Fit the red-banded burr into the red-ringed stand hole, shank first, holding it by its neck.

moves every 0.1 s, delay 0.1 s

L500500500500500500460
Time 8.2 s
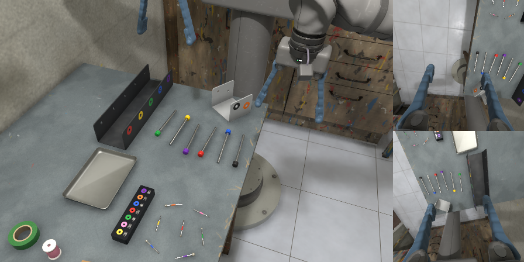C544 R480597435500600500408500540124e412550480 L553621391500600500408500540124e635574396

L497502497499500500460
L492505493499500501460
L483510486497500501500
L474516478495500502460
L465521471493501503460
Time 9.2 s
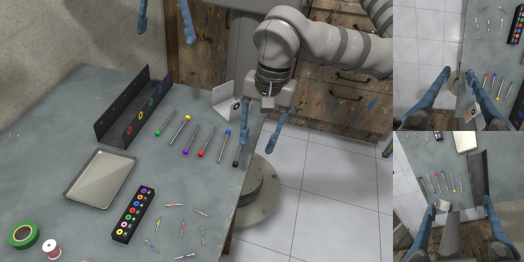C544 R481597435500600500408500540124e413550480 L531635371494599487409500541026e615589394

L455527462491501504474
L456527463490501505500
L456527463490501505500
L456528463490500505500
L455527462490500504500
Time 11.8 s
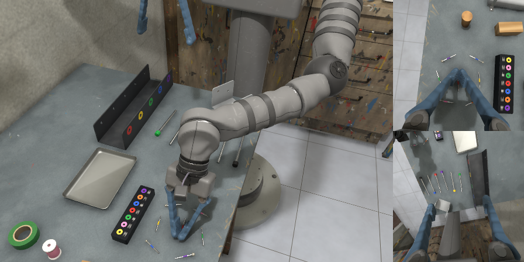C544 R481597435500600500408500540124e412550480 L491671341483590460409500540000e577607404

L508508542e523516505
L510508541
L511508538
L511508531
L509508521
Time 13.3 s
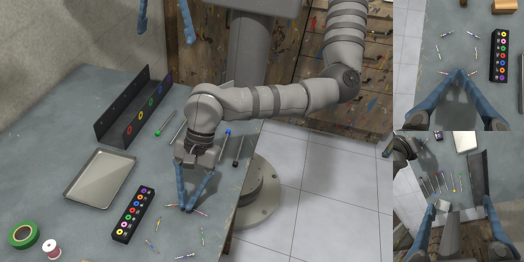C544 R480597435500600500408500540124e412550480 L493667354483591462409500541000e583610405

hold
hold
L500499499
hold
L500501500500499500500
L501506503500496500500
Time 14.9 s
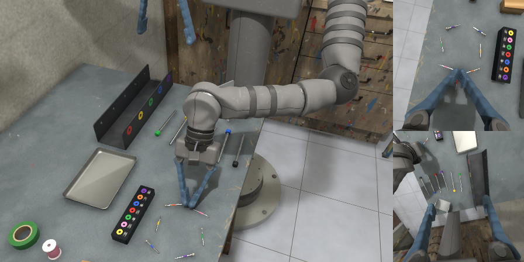C544 R480597435500600500408500540124e412550480 L497671363486590459405500531000e588615408

L515507538
L512503531
L508498520501500499500
L502492504506500497500
L497487492511500496500
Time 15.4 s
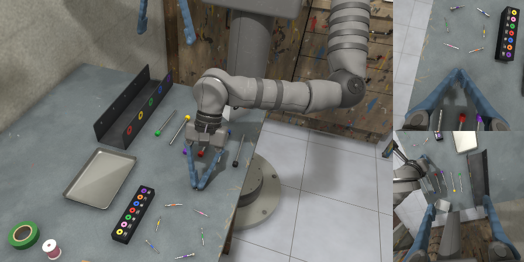C544 R481597435500600500408500540124e412550480 L501671375487591460405500531000e592619410

L494484485514500495500
L494487487514500495500
L496491491510500497500
hold
hold
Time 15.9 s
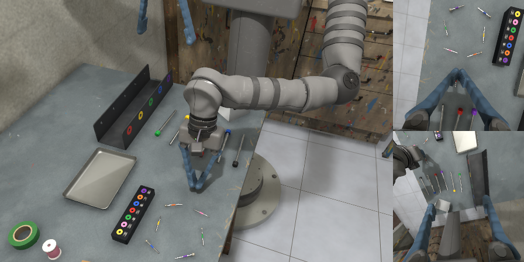C544 R480597435500600500408500540124e413550480 L499666370493597477405500531000e584612406

hold
L500500500
L500500500501500500500
L502502503505500498500
L503505506510500497500
L504508510516499495500
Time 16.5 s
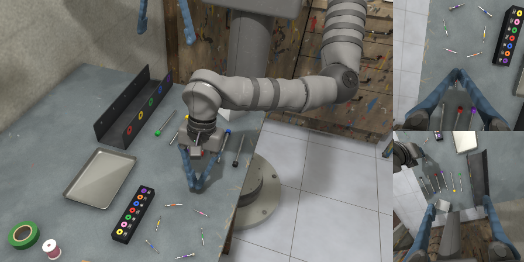C544 R480597435500600500408500540124e412550480 L500666370494598480405500531000e584612406

L505509512519498494500
L505510512521498493500
L505510512519499494500
L504511509514499496500
L502510505
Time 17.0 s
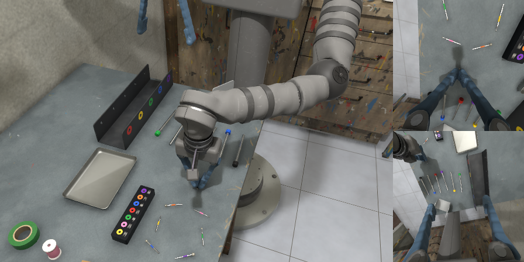C544 R480597435500600500408500540124e412550480 L502670376503600509404500529000e576608406

L500510501503500499500
L499510498
L500509495500499499500
L499508493500497500500
L499508492500492500500
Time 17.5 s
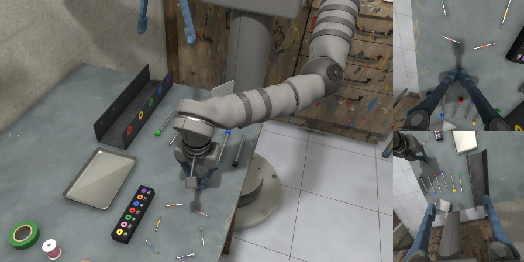C544 R481597435500600500408500540124e412550480 L501672375503599512404500528000e573608406

L500508493500485500500
L501508495500480499500
L501509496500477499500
L501509496500476499500
L502509496500475500500
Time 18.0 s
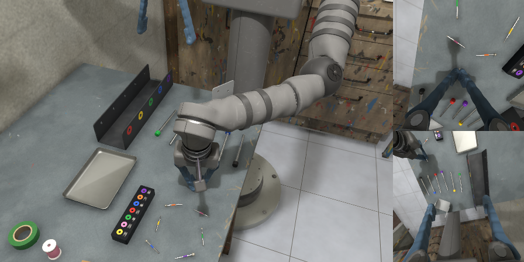C544 R481597435500600500408500540124e412550480 L500672374500599513400500502000e573607406

L503509496500475499500
L503509496500475499500
L504509496500475499500
L504509497500475499500
L504509497500475499500
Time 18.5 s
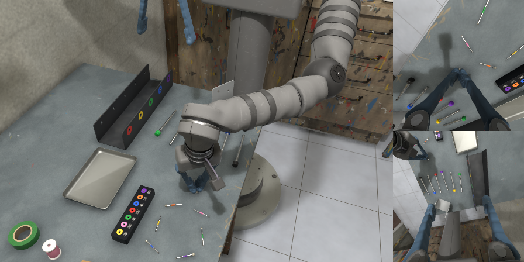C544 R480597435500600500408500540124e412550480 L499672373496599512405499470000e575608406

L505509497500475499500
L505509497500475499500
L506509497500475499500
L506509497500475499500
L506509497500476499500
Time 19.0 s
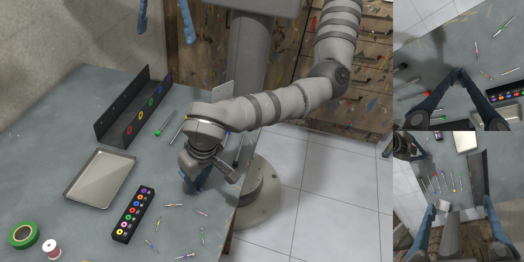C544 R480597435500600500408500540124e412550480 L499672372491599509424499435000e578609406

L506509497500475499500
L506509498501475499500
L506509498500475499500
L507509498500476499500
L508509498500479499500
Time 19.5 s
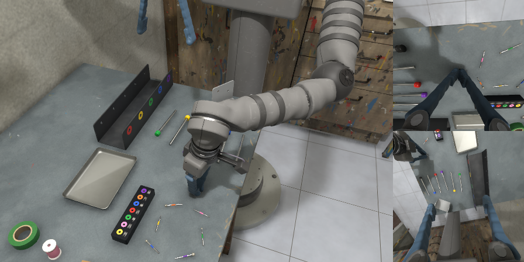C544 R480597435500600500408500540124e412550480 L500672371489599505451499413000e581611406

L510509497501483499500
L513509496501489499500
L517509495
L519509495
L520509495
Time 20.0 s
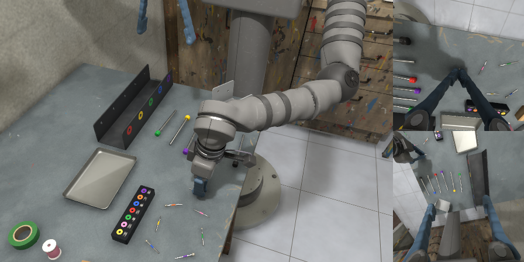C544 R480597435500600500408500540124e412550480 L503672370488599504465500406000e585611406

L520509494
L520509494
L520509494
L520509494
L520509493
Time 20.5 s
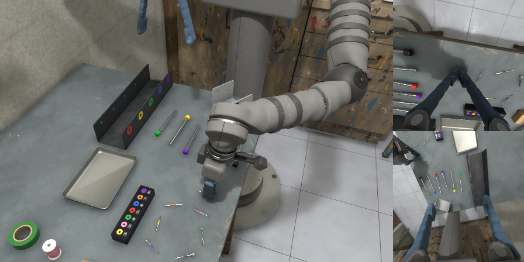C544 R480597435500600500408500540124e412550480 L509672368488599504465500406000e590612405

L520509493
L520509493
L520509494
L520509494
L520509494
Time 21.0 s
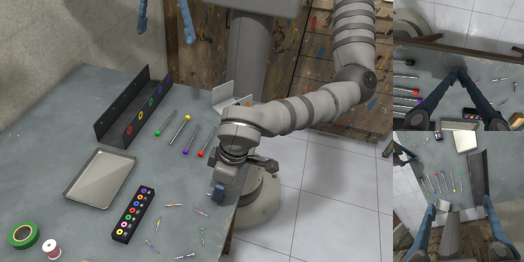C544 R480597435500600500408500540124e412550480 L514672366487599504465500406000e594612405

L520509494
L520509494
L519509494499500498500
L519509494499500497500
L517509495498500494500
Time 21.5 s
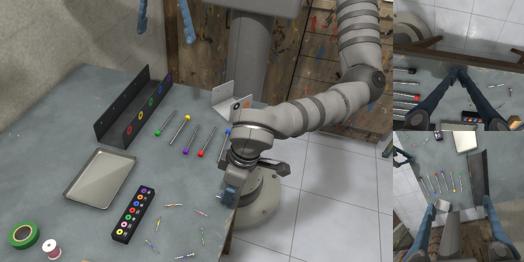C544 R480597435500600500408500540124e412550480 L520672363488599504465499406000e599612404

L515509496498499492500
L513509496498499492500
L511508497498500493500
L509508498498500495500
hold
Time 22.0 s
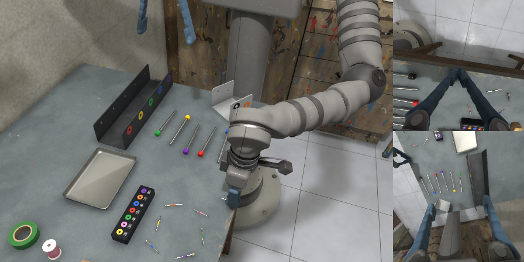C544 R480597435500600500408500540124e412550480 L523672362496600501465500406000e598610403

hold
hold
hold
L506507499
L507506499
L508505498
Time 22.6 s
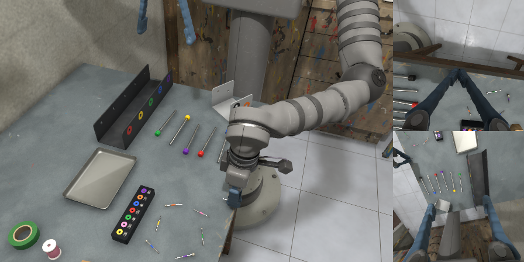C544 R480597435500600500408500540124e412550480 L524672362498600500466500406000e598610403

L508503498
L507502498
L506501498
L503498498e506487492
L502496499501500501510e511478486
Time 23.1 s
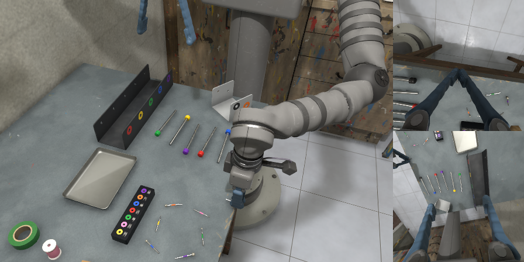C544 R480597435500600500408500540124e412550480 L526672361498600501466500406000e600609403

L502495499503500506504e519481489
L502497500505500513500
L502499500507500518500
L502500499508500520500
L502501499508500521500
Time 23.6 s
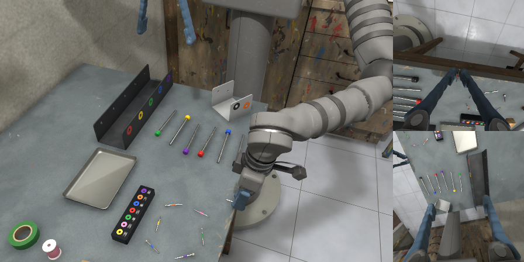C544 R480597435500600500408500540124e412550480 L527671361481598508465501406010e609606402

L502501499508500522500
L502501499507500522500
L502500499507500522500
L502500499508500522500
L502501499508499522500
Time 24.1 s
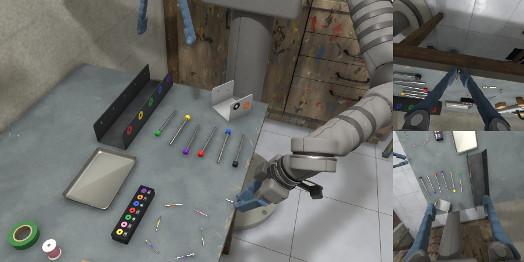C544 R480597435500600500408500540124e412550480 L528671361451585518465500406010e619612407

L502501499508499521500
L502500500508500521500
L501500499507500522500
L501500499507500522500
L501500500507499519500
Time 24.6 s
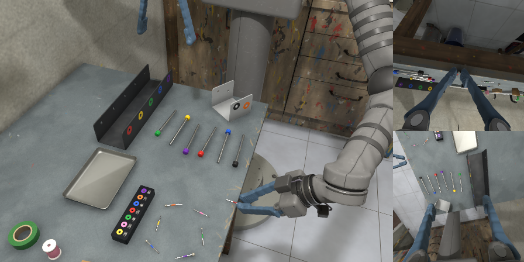C544 R480597435500600500408500540124e412550480 L528671360427563527465500406010e620618412

L501500500506499516500
L501500500504500510500
hold
hold
hold
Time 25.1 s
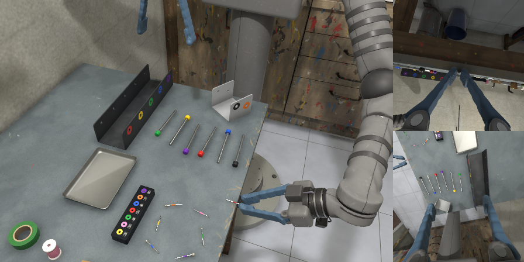C544 R480597435500600500408500540124e412550480 L529671360419550530465500406010e618620414

hold
L499503500
L498505501500501500500
L497507502
L496506502
L496505502
L496504501
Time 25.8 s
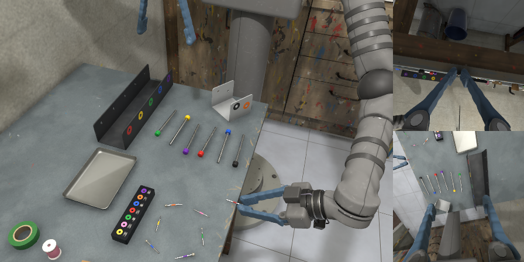C544 R480597435500600500408500540124e412550480 L528673361419550531465500406010e616620414

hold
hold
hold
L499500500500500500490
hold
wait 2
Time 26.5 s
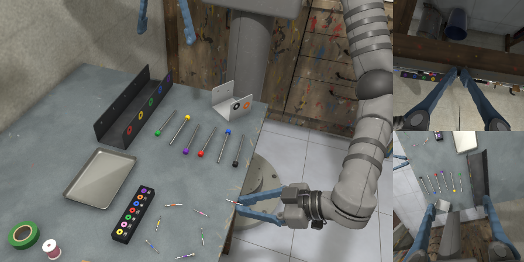C544 R480597435500600500408500540124e412550480 L527674361419550531465500406002e615620414

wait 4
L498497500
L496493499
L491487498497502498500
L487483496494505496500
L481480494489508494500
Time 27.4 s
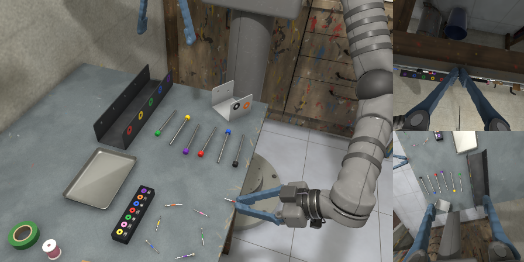C544 R480597435500600500408500540124e412550480 L525671361420551531464499407003e615619412

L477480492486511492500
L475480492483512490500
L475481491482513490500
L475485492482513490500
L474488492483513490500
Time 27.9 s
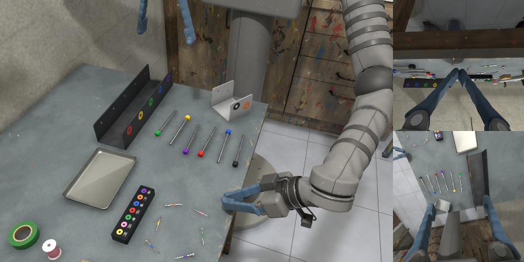C544 R481597435500600500408500540124e413550480 L515663357432567530448485416000e607612405

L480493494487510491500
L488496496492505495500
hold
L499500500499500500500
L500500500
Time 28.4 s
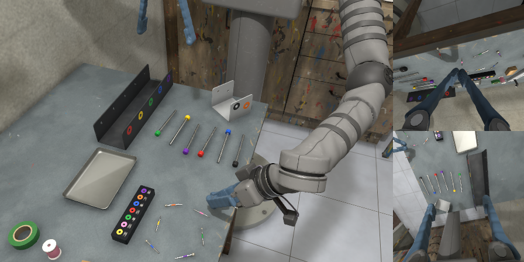C544 R481597435500600500408500540124e413550480 L509660355442577526438478425000e601608402

L501500500500500498500
L504501501498499495500
L508502502497497491500
L512504503495496486500
L515505503494495481500
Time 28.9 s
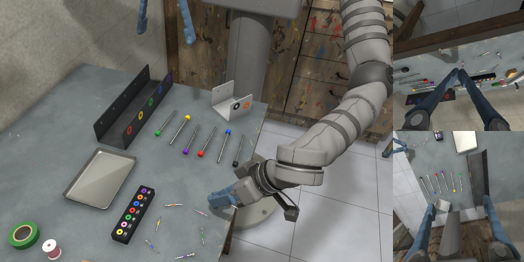C544 R481597435500600500408500540124e412550480 L511661356448583522438482424000e603607402

L516505504493495479500
L516505504493495478500
L517505504493495478500
L517505504493495478500
L517504504493495478500
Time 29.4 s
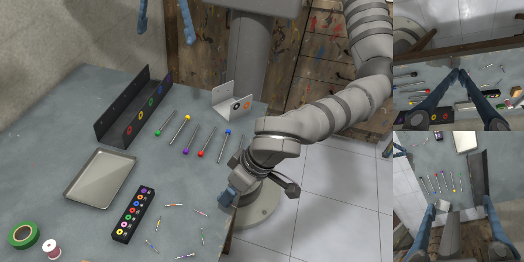C544 R480597435500600500408500540124e412550480 L518663358476597509440493420000e603602399

L515503504493495480500
L512503503494496483500
L509502502496497488500
hold
hold
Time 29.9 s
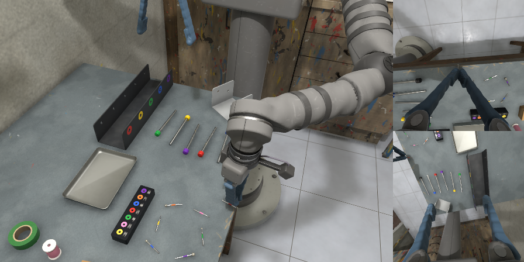C544 R480597435500600500408500540124e412550480 L523665359497600501444499417000e599599397

hold
hold
L499507502500499500500
L498514503500498500500
L497519503
L497518502500498500500
